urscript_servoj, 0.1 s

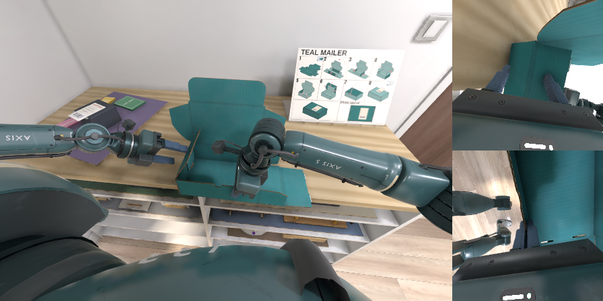R joints 75 7 -86 99 -100 80 -15, 353 102 54, -7 25 -97, 97 26 0, 3. L joints 41 101 -68 128 -61 15 23, 386 304 90, 58 -54 -61, 17 -65 74, 69. Torso joints 383. Base. Head 22 45. Camera 105 30 473, 66 26 -71, 37 -93 0
servoj([1.3118, 0.1300, -1.5060, 1.7234, -1.7519, 1.3898, -0.2574]) # right
rq_move(249) # right
servoj([0.7093, 1.7706, -1.1951, 2.2368, -1.0650, 0.2614, 0.4004]) # left
rq_move(94) # left
set_torso([0.383])
set_base([0.000, 0.000, 0.0000])
set_head([0.3798, 0.7859])

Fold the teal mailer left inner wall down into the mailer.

servoj([1.3115, 0.1263, -1.5056, 1.7162, -1.7435, 1.3920, -0.2702]) # right
rq_move(255) # right
servoj([0.5328, 1.7210, -0.9857, 2.2721, -1.5484, 0.3066, 0.8929]) # left
rq_move(106) # left
set_base([0.000, 0.000, -0.0001])
set_head([0.3772, 0.7849])
